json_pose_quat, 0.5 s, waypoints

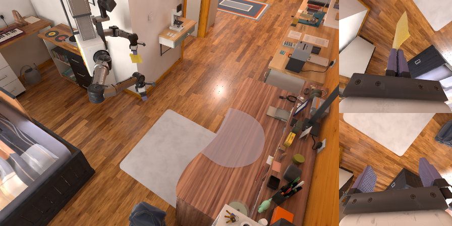R 236 -513 1077, 16 -5 -99, -29 -96 0, 94. L 414 154 1007, 0 0 -100, -50 -87 0, 2. Base. Camera -148 -1655 2229, 31 58 -76, 89 -46 1
{"right": {"position": [0.236, -0.513, 1.077], "rotation": [0.015, 0.985, -0.148, 0.084], "gripper": 0.094}, "left": {"position": [0.414, 0.154, 1.007], "rotation": [0.002, 0.966, -0.259, -0.002], "gripper": 0.002}, "base": [0.000, 0.000, 0.000]}

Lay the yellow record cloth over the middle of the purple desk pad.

{"right": {"position": [0.236, -0.512, 1.076]}, "left": {"position": [0.414, 0.155, 1.008], "gripper": 0.004}, "base": [0.012, -0.022, -0.015]}
